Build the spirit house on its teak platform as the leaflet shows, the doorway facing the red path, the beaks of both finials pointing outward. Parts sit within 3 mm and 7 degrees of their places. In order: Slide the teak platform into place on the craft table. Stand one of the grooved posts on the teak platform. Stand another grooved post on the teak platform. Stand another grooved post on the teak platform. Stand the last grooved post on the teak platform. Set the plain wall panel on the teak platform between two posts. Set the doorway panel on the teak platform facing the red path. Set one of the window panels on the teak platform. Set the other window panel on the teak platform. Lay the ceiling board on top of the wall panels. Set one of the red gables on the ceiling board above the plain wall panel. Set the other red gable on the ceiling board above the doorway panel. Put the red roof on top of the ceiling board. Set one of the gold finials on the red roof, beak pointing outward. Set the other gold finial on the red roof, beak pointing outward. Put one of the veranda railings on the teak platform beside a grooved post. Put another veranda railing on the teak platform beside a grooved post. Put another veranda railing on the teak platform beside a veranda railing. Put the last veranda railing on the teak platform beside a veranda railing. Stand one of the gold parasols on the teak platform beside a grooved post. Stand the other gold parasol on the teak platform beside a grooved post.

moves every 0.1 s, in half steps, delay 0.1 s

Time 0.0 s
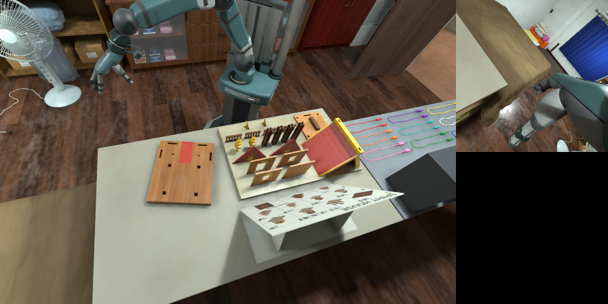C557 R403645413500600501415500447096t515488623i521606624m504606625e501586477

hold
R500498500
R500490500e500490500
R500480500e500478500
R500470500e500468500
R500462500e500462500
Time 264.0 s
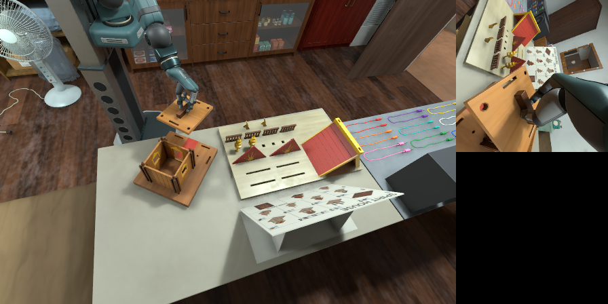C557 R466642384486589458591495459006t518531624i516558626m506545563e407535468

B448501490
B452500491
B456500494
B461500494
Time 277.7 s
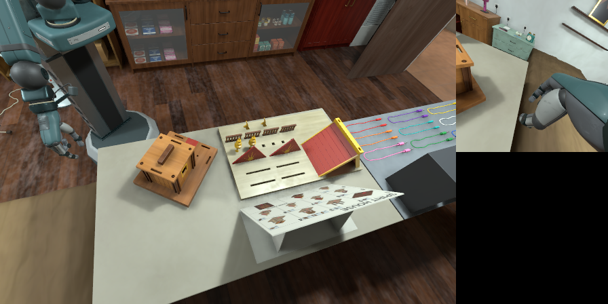C557 R389654344526597500501500400019t515523624i515571625m506543574e349547436

B495500519
R501500503 B491500533
B488500546
R501498503 B486499557
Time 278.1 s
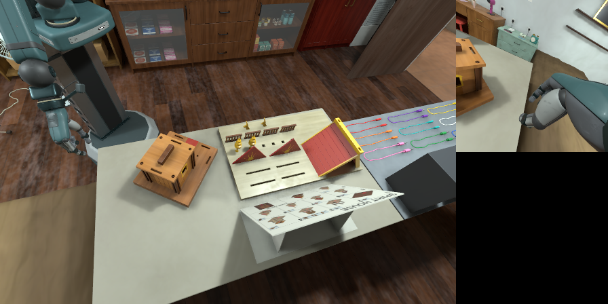C557 R398655351526597502508500400019t515523624i515571625m506543574e352547441

B484499565
R502500501 B482499570
B480499574
B480499576
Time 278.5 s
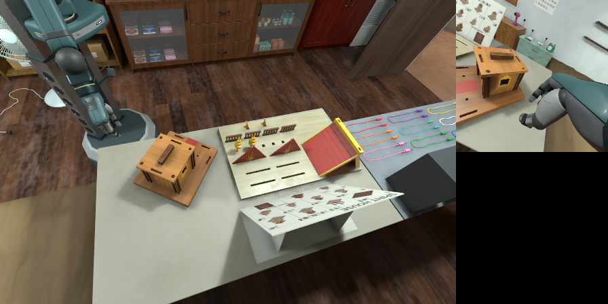C557 R423655378525597508530500405019t515523624i515571625m506543574e358547454

B481499573
B483499568
B484499562
B486499553
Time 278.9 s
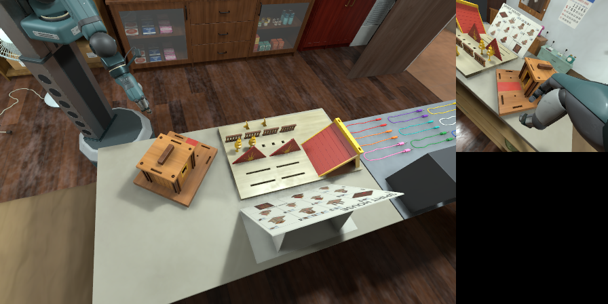C557 R439655404523597512548500412019t515523624i515571625m506543574e361547467

B489499540
R501500498 B493499527
R501502498 B497500513
R499502497 B501500502
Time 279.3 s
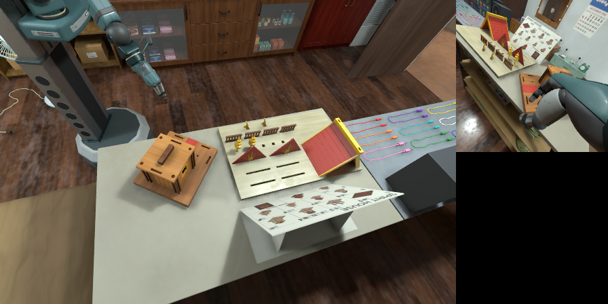C557 R445655420521597515557500418019t515523624i515571625m506543574e361547473

B508500497
B516500495
B525499494
B532499492
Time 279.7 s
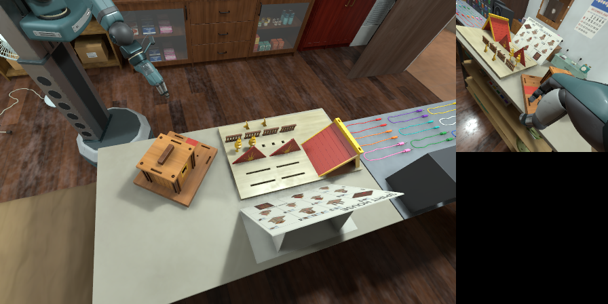C557 R449655419521597514557500418019t515523624i515571625m506543574e367547472

B540499493
B546499492
B552499490
B557499489
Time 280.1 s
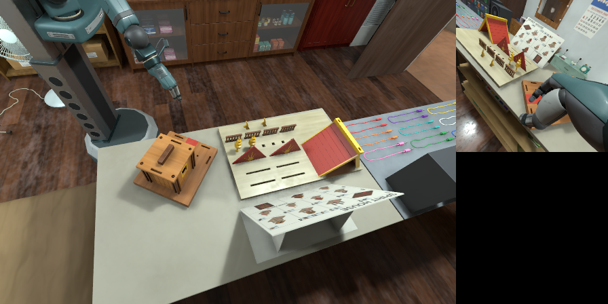C557 R465655414522597514554500416019t515523624i515571625m506543574e386547470

B562499489
B565499488
B567499487
B569499486
